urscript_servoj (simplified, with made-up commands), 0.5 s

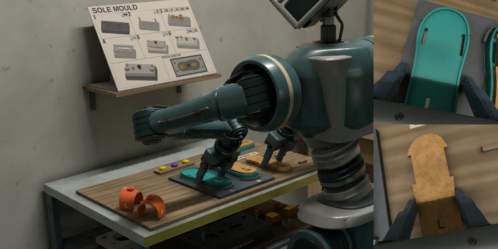R joints 48 56 -78 128 -150 77 75, 408 -200 39, 48 0 -88, 0 -100 0, 60. L joints 71 27 -103 117 -149 84 100, 427 60 42, 55 1 -83, 1 -100 -1, 88. Torso joints 453. Base. Camera -908 1208 661, 76 -60 -25, -63 -77 -4
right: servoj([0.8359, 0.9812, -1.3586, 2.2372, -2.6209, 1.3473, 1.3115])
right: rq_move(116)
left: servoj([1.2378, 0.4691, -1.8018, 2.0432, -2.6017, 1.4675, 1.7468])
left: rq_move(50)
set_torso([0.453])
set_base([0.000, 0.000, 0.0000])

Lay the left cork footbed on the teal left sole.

right: servoj([0.9459, 0.7742, -1.3495, 2.2319, -2.5349, 1.5587, 1.3719])
right: rq_move(130)
left: servoj([1.3364, 0.6220, -1.7453, 2.2266, -2.4836, 1.5402, 1.7582])
left: rq_move(110)
